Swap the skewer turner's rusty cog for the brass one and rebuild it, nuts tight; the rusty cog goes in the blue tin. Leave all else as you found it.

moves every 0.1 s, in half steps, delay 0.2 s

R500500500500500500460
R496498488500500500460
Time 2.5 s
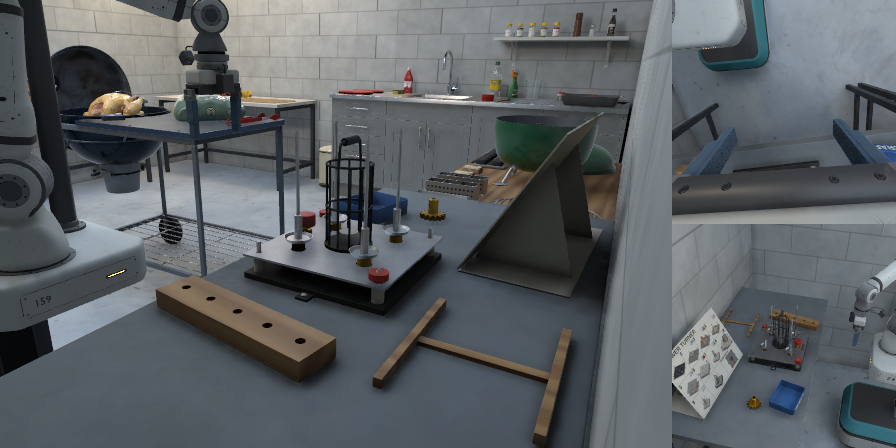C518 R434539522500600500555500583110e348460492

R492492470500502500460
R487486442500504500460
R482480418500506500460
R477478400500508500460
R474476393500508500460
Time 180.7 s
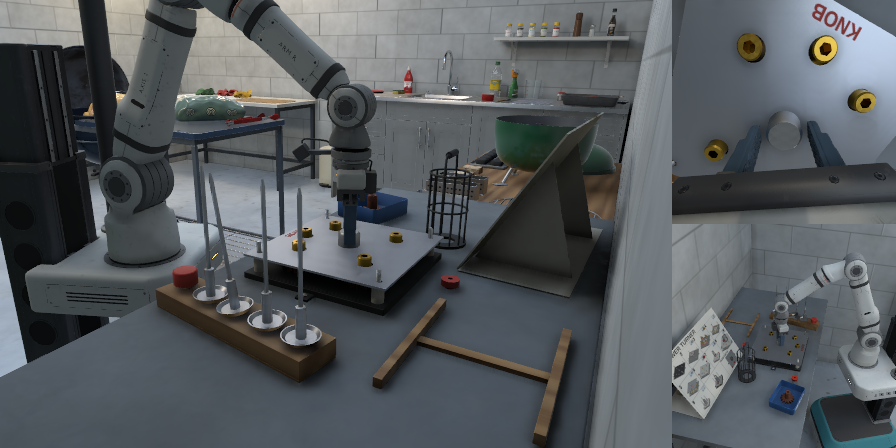C518 R505575463500600500501500600052e430466489

R560478470501502502500
R585486460
R602496453500502500500
R608504452499502498500
R609516450
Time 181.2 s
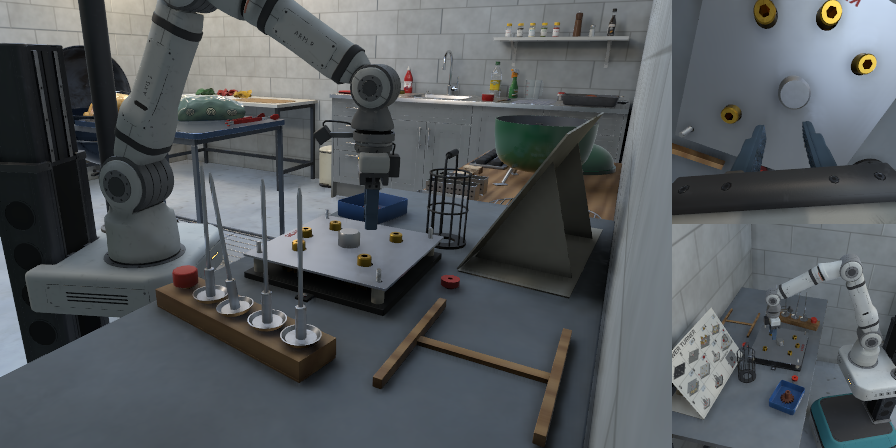C518 R519569457499600501502499600041e442472484

R605528451499502498500
R586544459
R563554471499502498500
R536548485
R515536494
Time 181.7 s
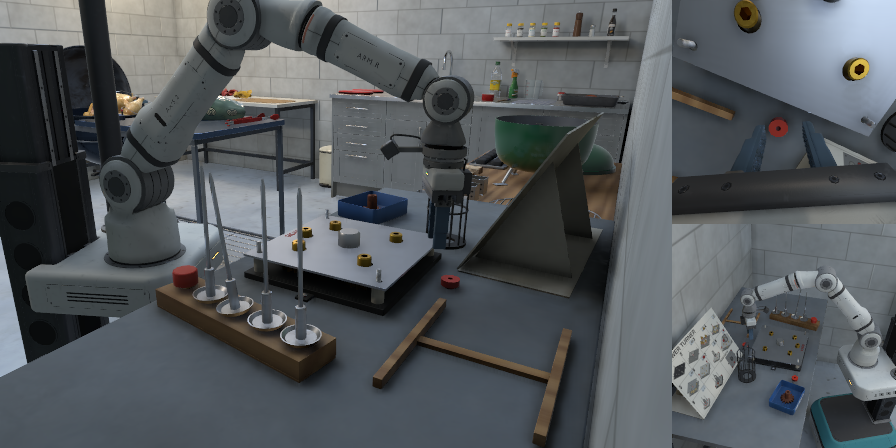C518 R544576445499600500504500600041e463488476

R502520499
R500510500
hold
hold
hold
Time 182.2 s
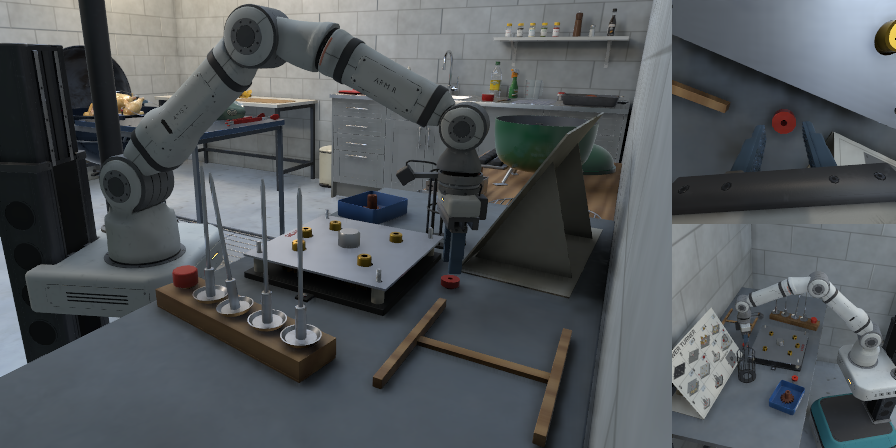C518 R547583444500600500504500600041e466491475

R500516500
R500534500
R500542500
R498536501
R498522501
hold
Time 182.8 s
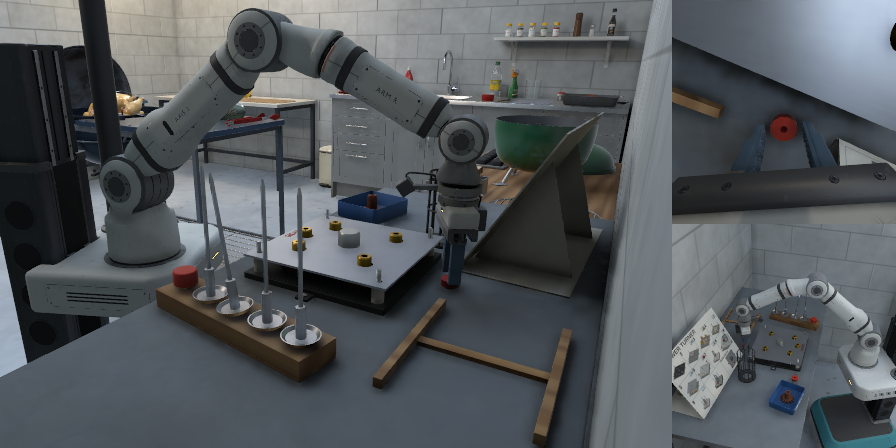C518 R547590444500600500504500600041e468494474

hold
R499498498500498500460
hold
R500500500500500500500
hold
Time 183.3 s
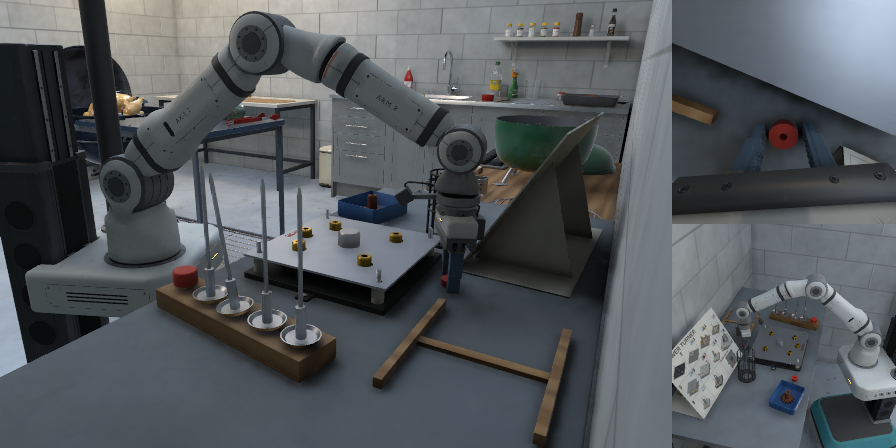C518 R547591444500600500503500600040e468494474

hold
R500500500
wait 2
R500494500
R500484500500496500500
R499462498500474500500
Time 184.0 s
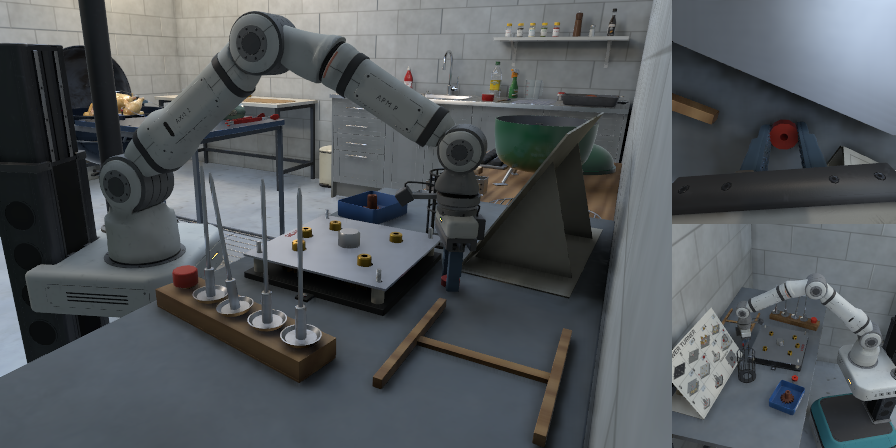C518 R547591444500600500503500600029e468494474

R496444498500446500500
R492428496500428500500
R485422493500418500500
R476422487500416500500
R466430480501414502500
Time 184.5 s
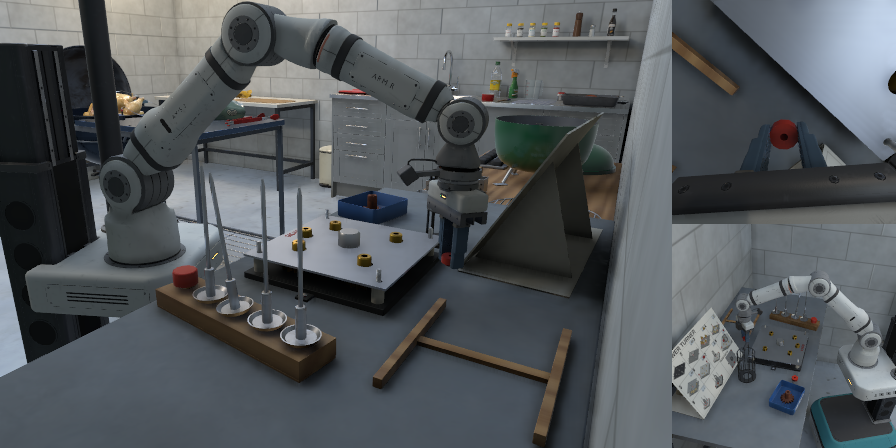C518 R546577443500600500457500590029e463489475

R455444470501414502500
R443456464500414500500
R434474461500414500500
R430488459500414500500
R431504458500414500500
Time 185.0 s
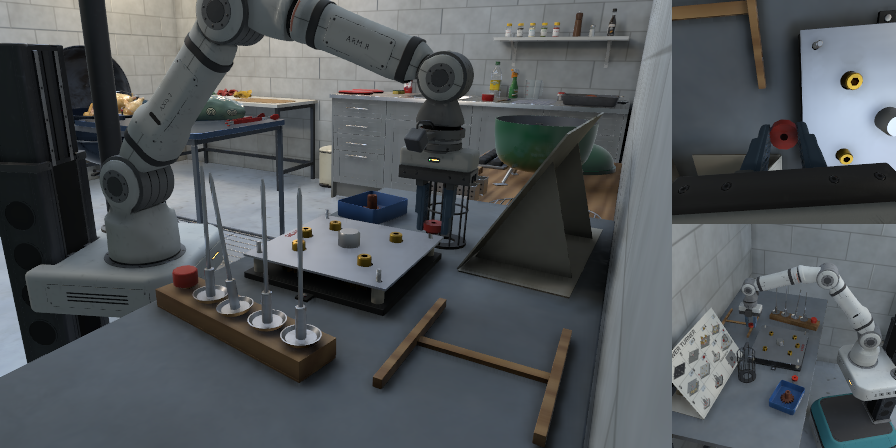C518 R533563435500600500406500535029e452480474

R431512458500416500500
R436526461500416500500
R447536466500420500500
R468538479500438500500
R486532490498458501500
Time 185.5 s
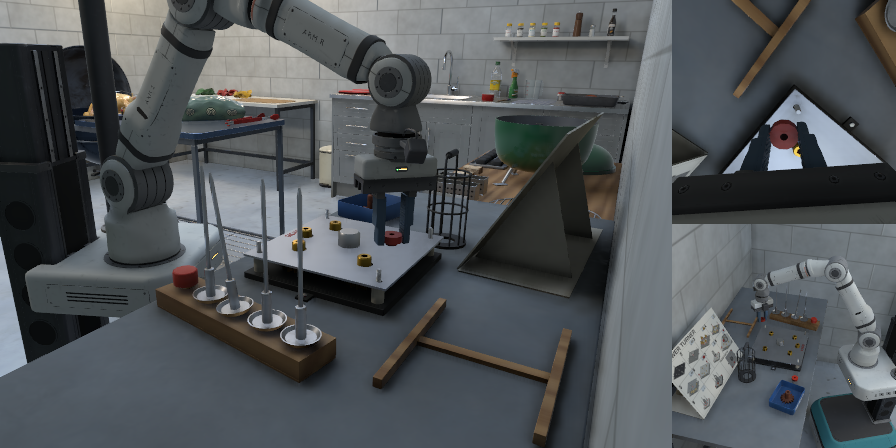C518 R517568425500600501408500462029e443476471

R496522498498476501500
R498510501
R498502501500496500500
hold
hold
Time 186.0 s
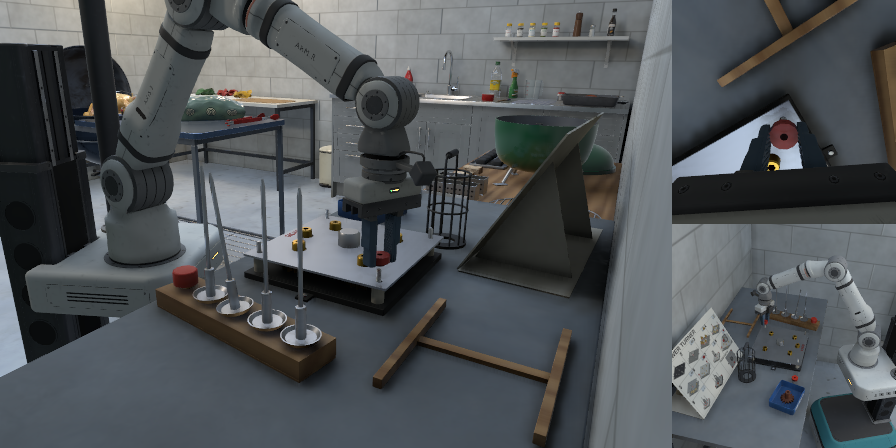C518 R515573424499600500418499443029e444476470

hold
R500504500
R502508499
R500512500
R500512500
R500510500
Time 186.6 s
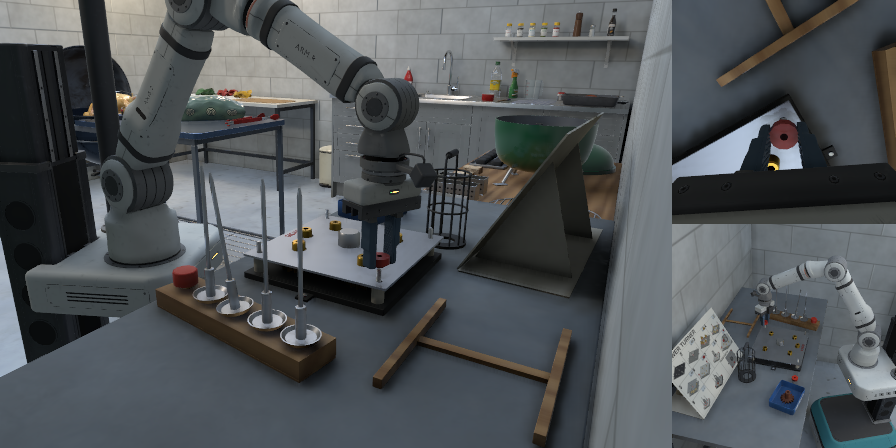C518 R515574424499600500418499443029e444477470

R500510500
R500512500
R500512500
R500512500
R500510500
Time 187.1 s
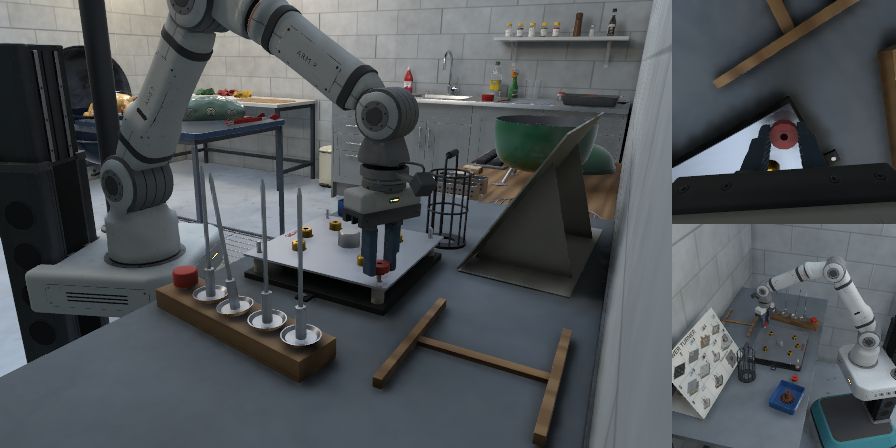C518 R515577424499600500418499443029e445477469

R500506500
hold
hold
R501502502500532500500
R500502500500568500500
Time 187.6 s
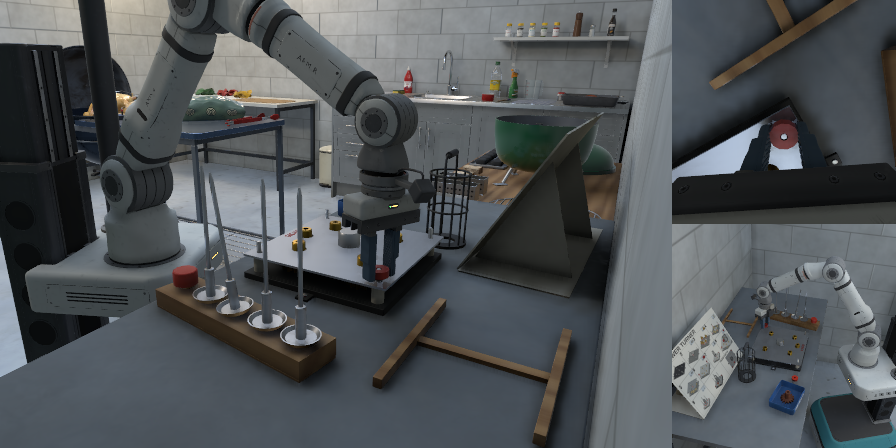C518 R515579424499600500417499444029e445478469

R500502500500598500500
R501502502500614500500
R501502502500624500500
R501502502500626500500
R503502500500626500500
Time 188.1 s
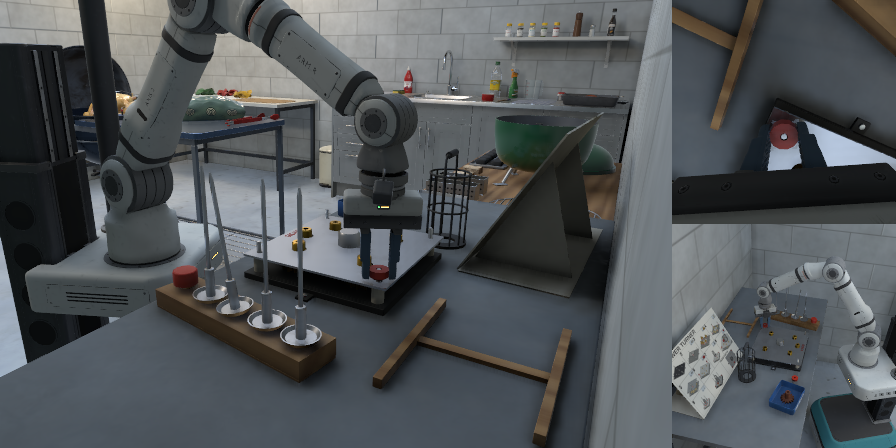C518 R515579424500600500403500523029e445478469

R503502500500626500500
R503502500498626501500
R503502500498626501500
R503502500498626501500
R503502500500628500500
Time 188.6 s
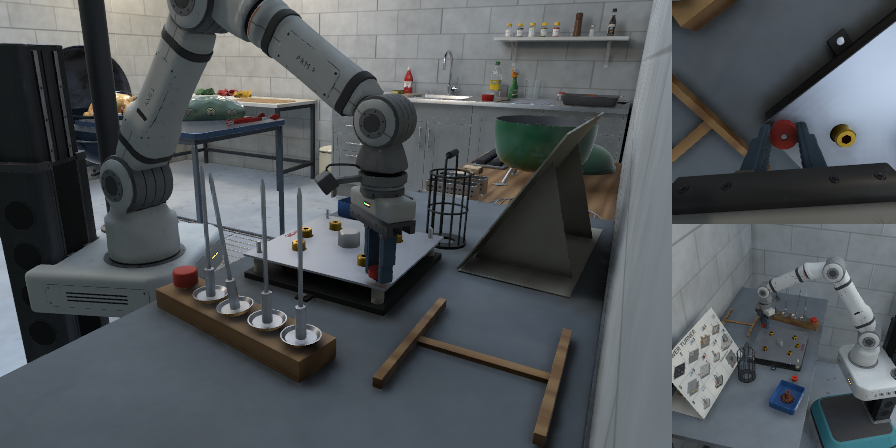C518 R515579424500600500478500598029e445477469

R502502499500628500500
R502502499500626500500
R502502499500626500500
R502502499501626502500
R502502499501626502500
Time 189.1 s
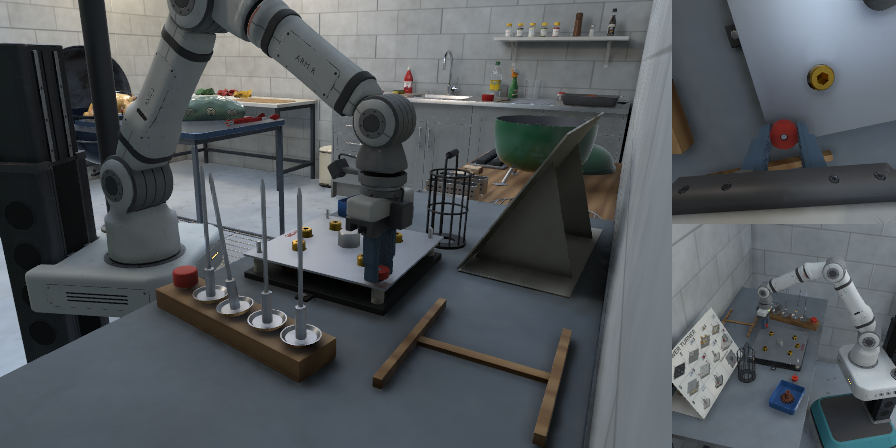C518 R515579424500600500585500553029e445477469

R502502499500626500500
R502502499500626500500
R502502499500626500500
R502502499500626500500
R502502499500626500500
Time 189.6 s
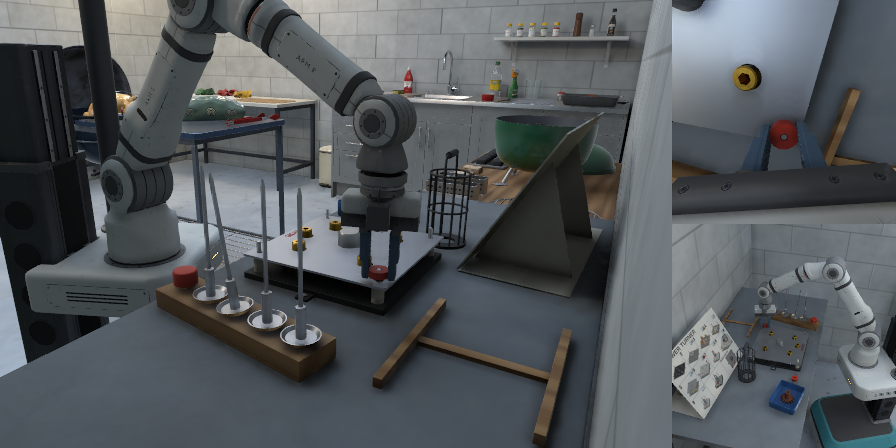C518 R515579424500600500585500447029e445477469

R502502499500626500500
R502502499500622500500
R500502500500608500500
R500500500500588500500
R500500500500552500500
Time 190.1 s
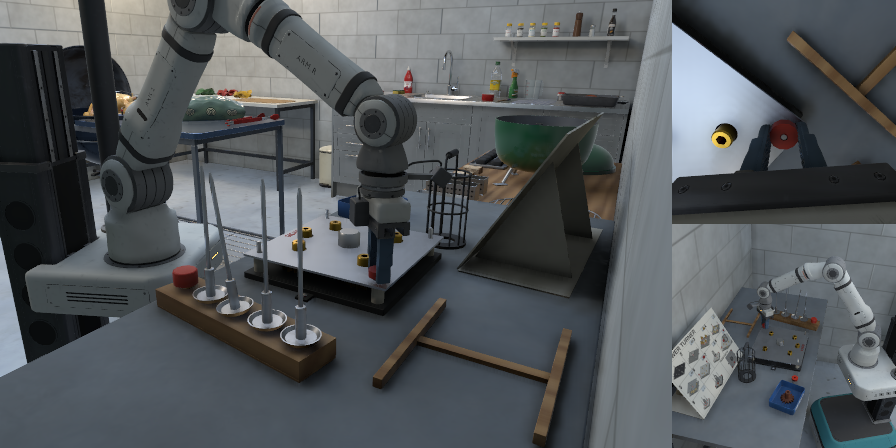C518 R515579424500600500505500400029e445477469

R500500500500520500510
hold
hold
hold
hold
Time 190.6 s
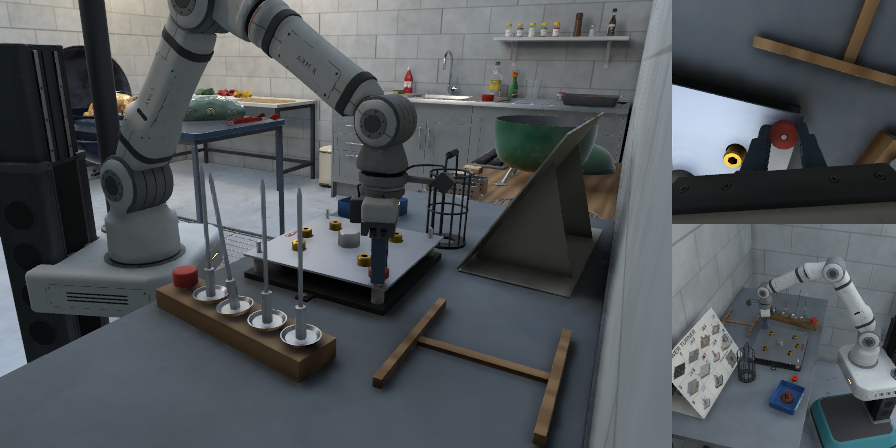C518 R515579424500600500482500402039e445477469

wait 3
R500500500500468500500
R500500500500432500500
R500500500500402500500
R500498500500386500500
R500498500500378500500
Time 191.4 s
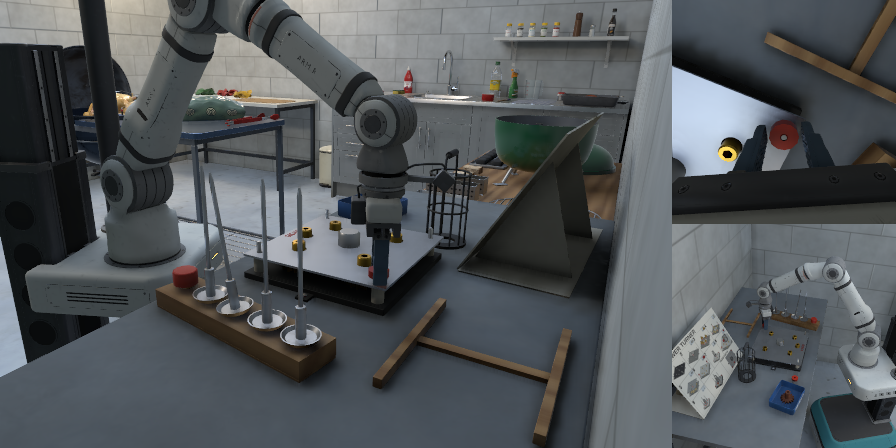C518 R515579424500600500513500401039e445477469

R500500500501376502500
R500500500501374502500
R500500500502374499500
R500500500502376499500
R500500500500376500500
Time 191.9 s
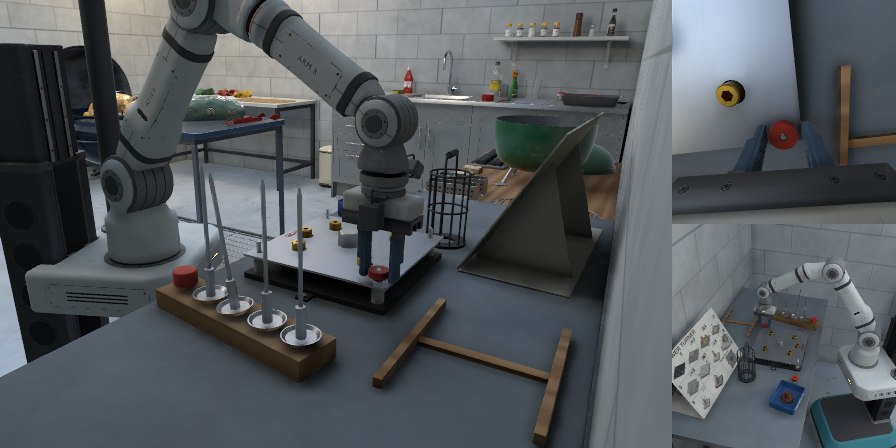C518 R515579424499600500594500466039e445478469

R500500500500374500500
R500498500500374500500
R499498498500376500500
R500500500500376500500
R498500501500376500500
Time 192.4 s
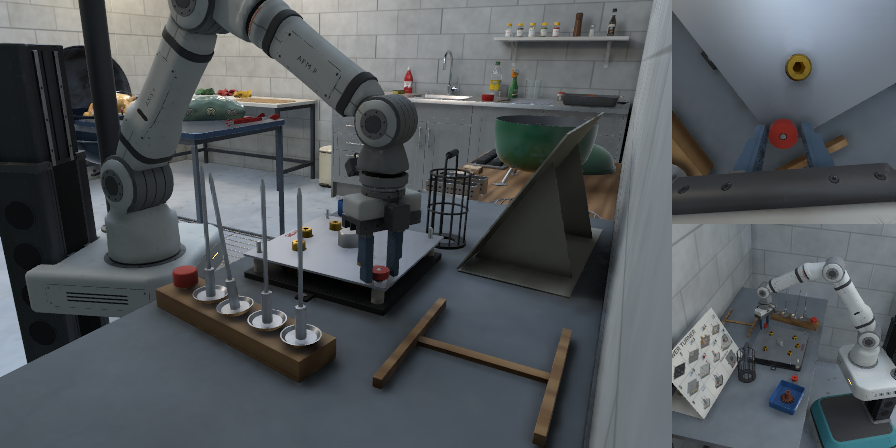C518 R515579424500600500563500577039e445478469

R498500501500374500500
R500500500500374500500
R500500500500376500500
R500500500500376500500
R500500500500376500500
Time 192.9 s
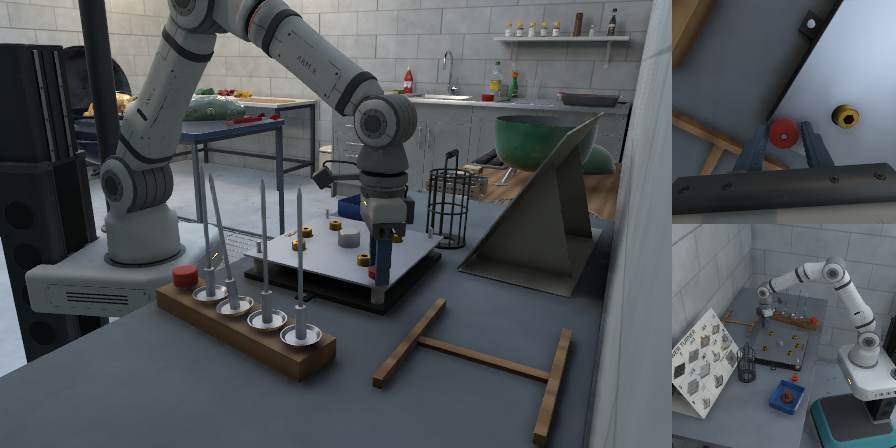C518 R515579424500600500468500595039e445478469

R500500500500374500500
R500500500500374500500
R500498500500376500500
R500498500500378500500
R500500500500392500500
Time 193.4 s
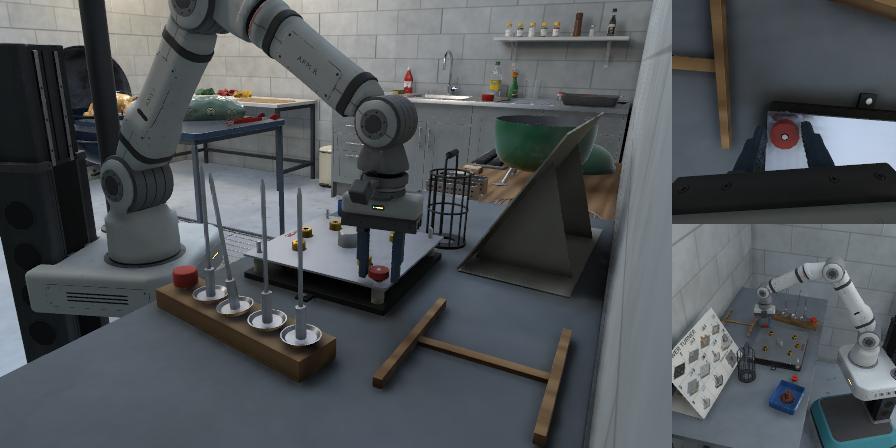C518 R515579424500600500401500513039e445478469

R500500500500414500500
R500500500500450500500
R500500500500480500461
hold
hold
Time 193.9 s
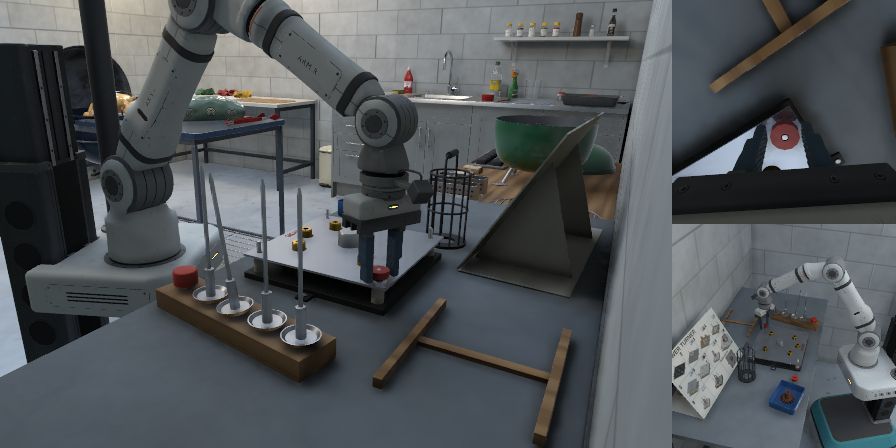C518 R515579424500600500418499443039e445478469

hold
hold
hold
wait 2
R501498502502534499500
R501500502502568499500
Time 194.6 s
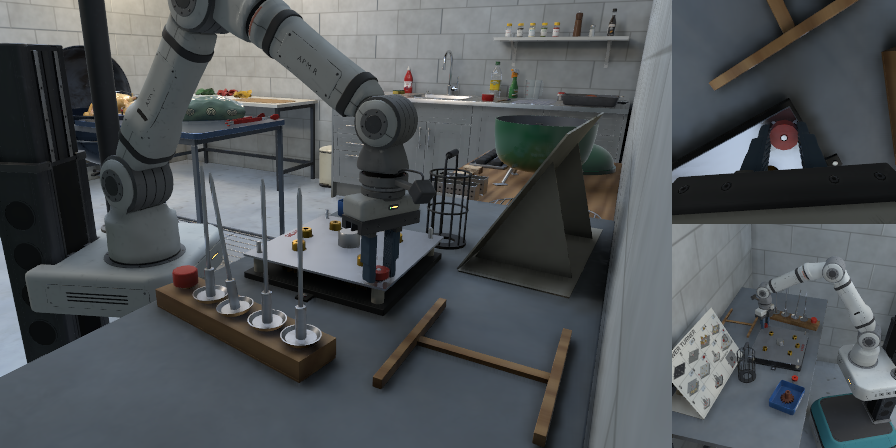C518 R515579424500600499418499443029e445478469

R501500502500598500500
R501500502500614500500
R501500502500624500500
R501500502500626500500
R501500502500626500500
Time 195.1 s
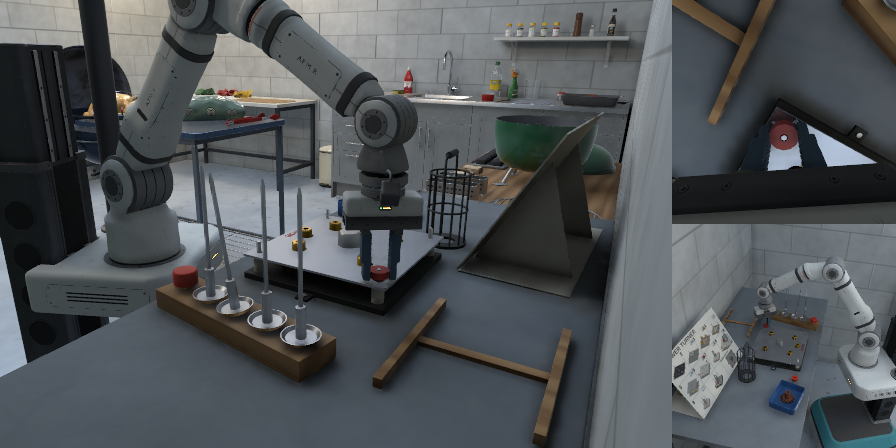C518 R515579424499600500403499524029e445478469

R503500500500626500500
R503500500500626500500
R503500500500626500500
R503500500500626500500
R503500500500626500500
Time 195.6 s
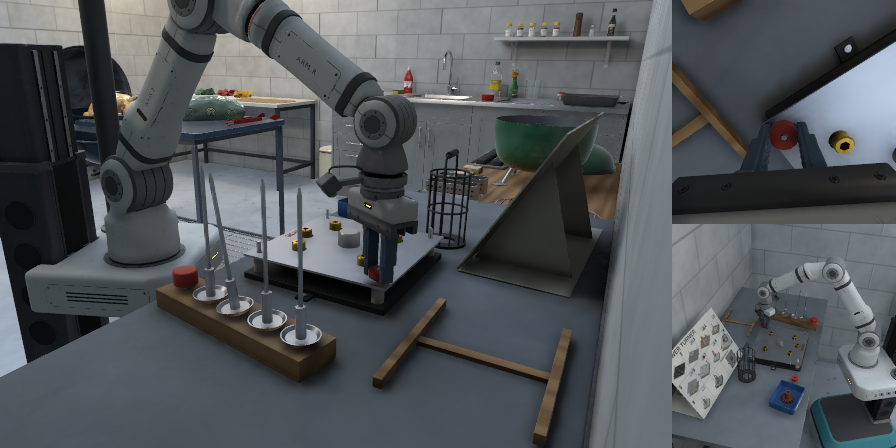C518 R514579424500600500479500598029e445478469

R503500500498626501500
R503500500498626501500
R502500499500626500500
R502500499500626500500
R502500499500626500500
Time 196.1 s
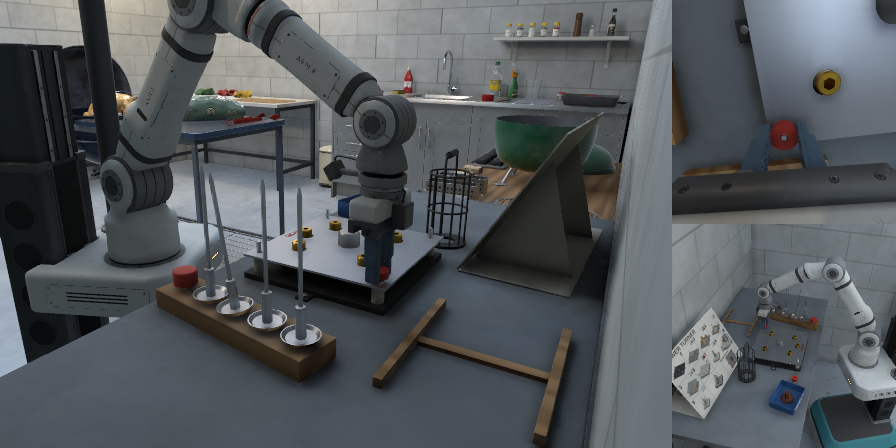C518 R515579424500600500579500562029e445477469

R502500499500626500500
R502500499500626500500
R502500499500626500500
R502500499500626500500
R502500499500624500500
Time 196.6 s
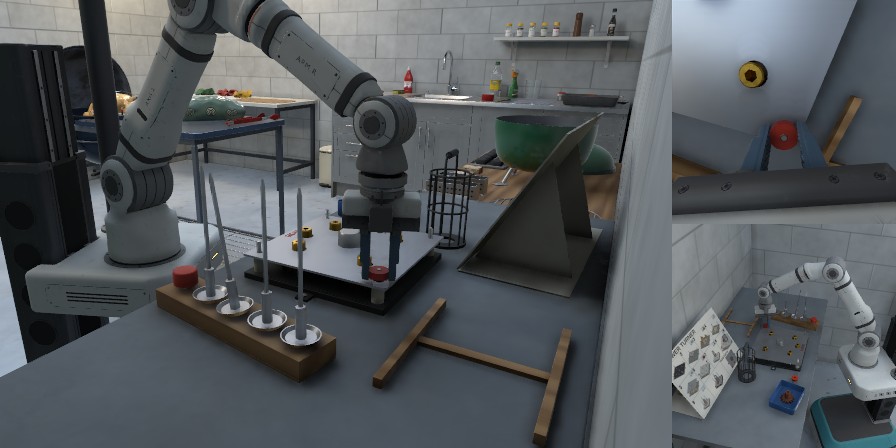C518 R515579424500600500590500456029e445477469

R502500499501624502500
R500500500501622502500
R500500500500608500500
R500500500500588500500
R500500500501552502500
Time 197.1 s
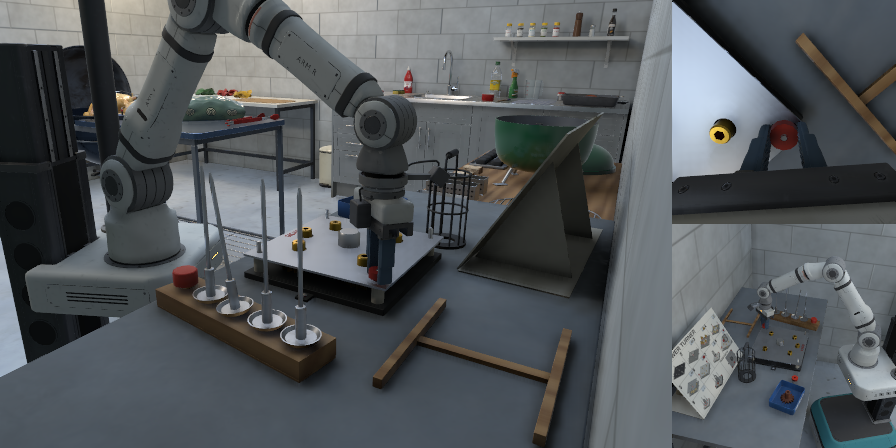C518 R515579424500600500505500400029e445477469

R500500500500520500510
hold
hold
hold
hold
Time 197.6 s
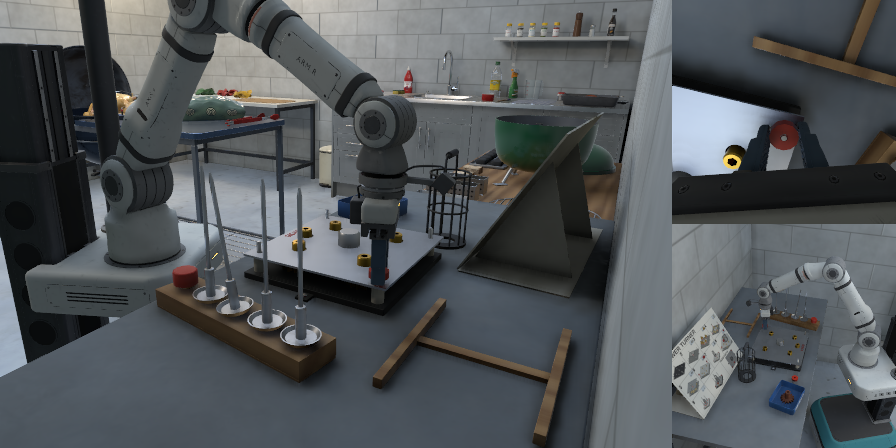C518 R515579424500600500482500402039e445478469

hold
R500498500501468502500
R500498500501432502500
R500500500500402500500
R500500500500386500500
R498500501500378500500
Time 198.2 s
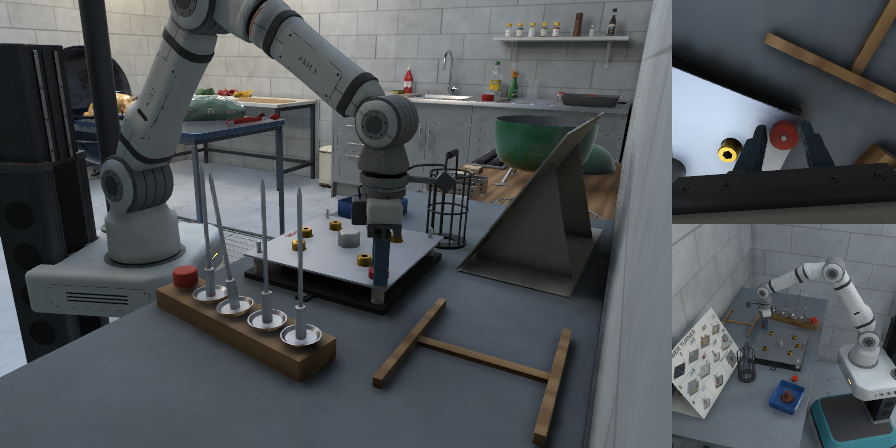C518 R515579424499600500513500401039e446478469

R500500500502376499500
R500500500502374499500
R499498498500374500500
R500500500500374500500
R500500500500376500500
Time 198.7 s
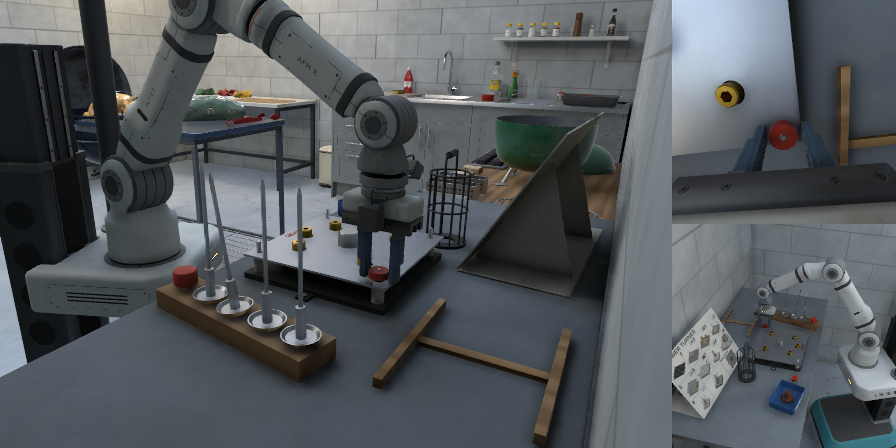C518 R515579424500600500594500466039e445478469

R500500500500376500500
R498498501500376500500
R498498501500374500500
R500500500500374500500
R500500500500376500500
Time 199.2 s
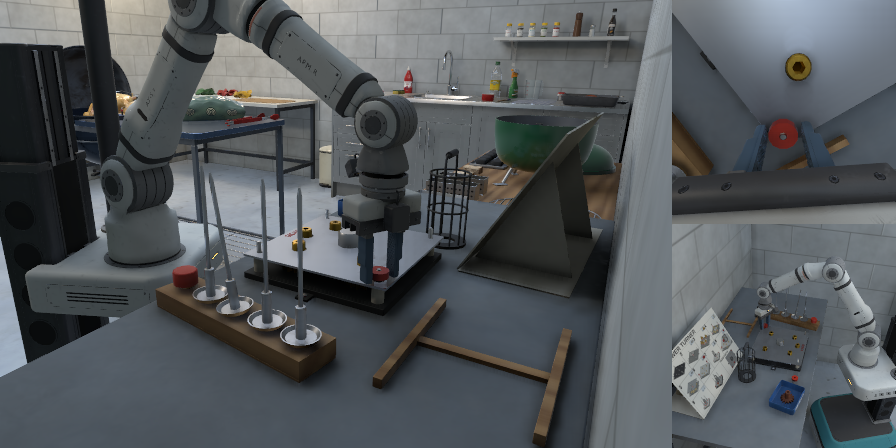C518 R515579424500600500563500577039e445477469

R500500500500376500500
R500500500500376500500
R500500500500376500500
R500500500500374500500
R500500500500374500500
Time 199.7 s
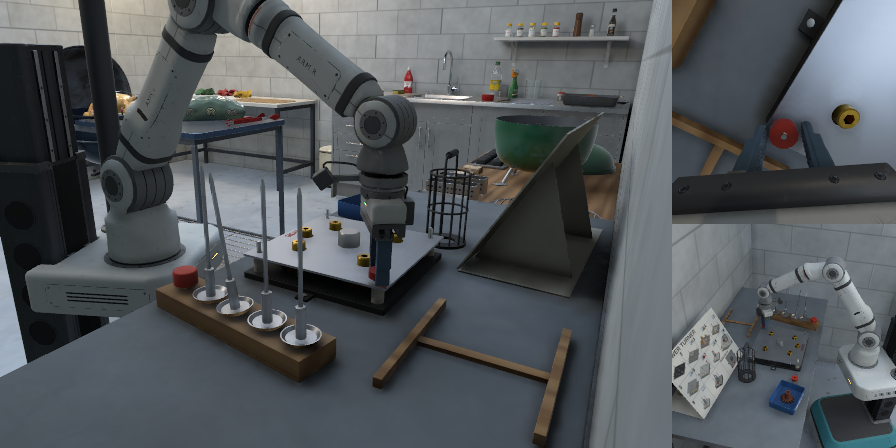C518 R515579424500600500459500591039e445478469

R500500500500376500500
R500500500500376500500
R500498500500374500500
R500498500500378500500
R500500500500392500500
